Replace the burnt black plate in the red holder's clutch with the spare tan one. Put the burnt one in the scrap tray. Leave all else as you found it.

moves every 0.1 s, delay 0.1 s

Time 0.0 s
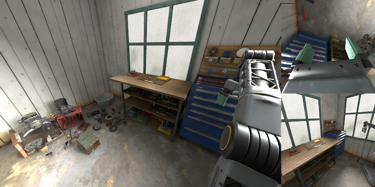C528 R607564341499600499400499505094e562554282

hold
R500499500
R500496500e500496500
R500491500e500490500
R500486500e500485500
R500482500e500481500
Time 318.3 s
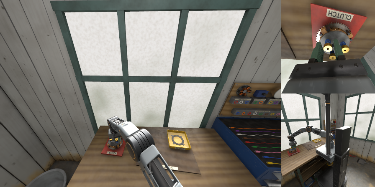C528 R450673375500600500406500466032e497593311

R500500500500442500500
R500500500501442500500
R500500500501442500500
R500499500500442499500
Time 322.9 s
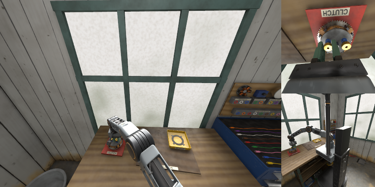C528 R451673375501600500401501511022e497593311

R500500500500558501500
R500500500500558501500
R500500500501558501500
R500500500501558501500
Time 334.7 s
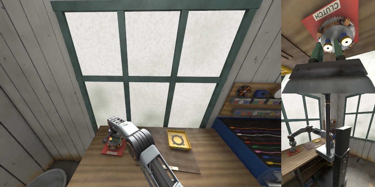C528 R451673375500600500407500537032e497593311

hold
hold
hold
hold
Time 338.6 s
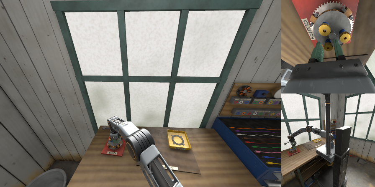C528 R451673375500600500503500600032e498592311

R500500500500488500500
hold
hold
hold
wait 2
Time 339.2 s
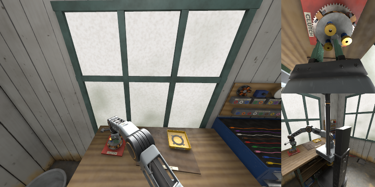C528 R451673375499600500487500599032e498592311

hold
hold
R500500500500500500468
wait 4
R501500500
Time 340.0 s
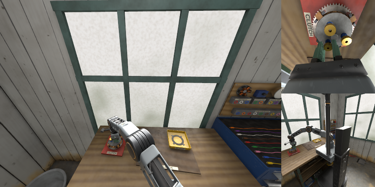C528 R451673375500600500487500599023e498592311

R501500500500507500500
R501500500500520500500
R501500500500536500500
R500500500500549500500
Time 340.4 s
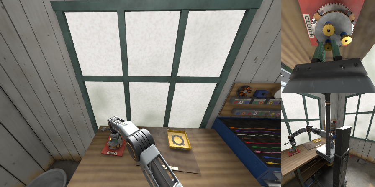C528 R451673375500600500499500600022e498592311

R500500500500549500500
R500500500500541500500
R500500499500528500500
R500500499500514500500
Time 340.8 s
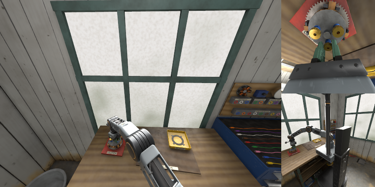C528 R451673375500600500562500578023e497592311

hold
hold
R500500500500501500510
R500500500500501500509
hold
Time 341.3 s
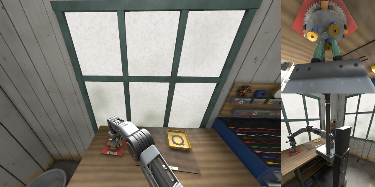C528 R451673375500600500567500574022e497592311

hold
hold
hold
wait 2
R500493500
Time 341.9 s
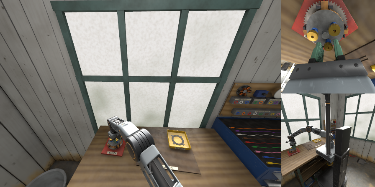C528 R451673375500600500568500574031e497592311

R501484499500499500500
R503471496500493500500
R508464490500484500500
R515466480500469500500
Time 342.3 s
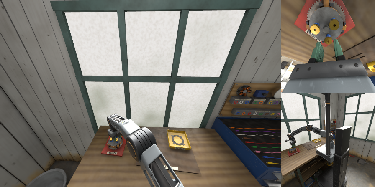C528 R451665374500600500562500578031e499589310

R523474470500454500500
R527479464500445500500
R528481463500443499500
R526483465500446499500
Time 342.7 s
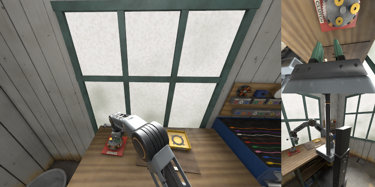C528 R462653359500600501490499600031e508567297

R523486470500452499500
R517490478499465499500
R511494486499478499500
R505497494499490500500
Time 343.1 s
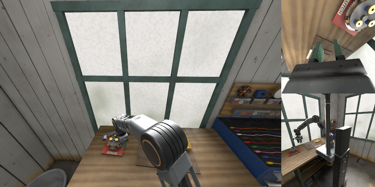C528 R469649350500600500444500583031e513560290

R502499498
R500500500500500500500
hold
R500500500
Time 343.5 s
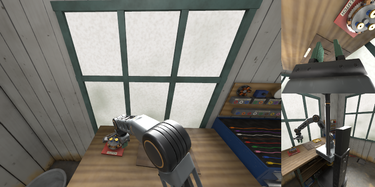C528 R470648348500600500439500579031e514558288

hold
hold
hold
hold
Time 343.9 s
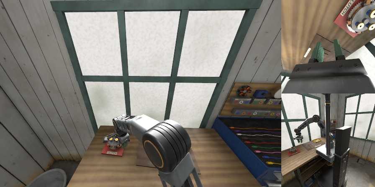C528 R470648349500600500439500579031e514558288

hold
hold
hold
hold
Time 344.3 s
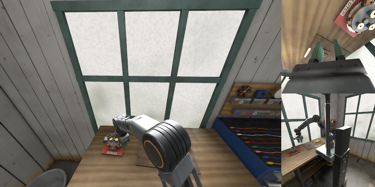C528 R470648349500600500439500579031e514558288

done
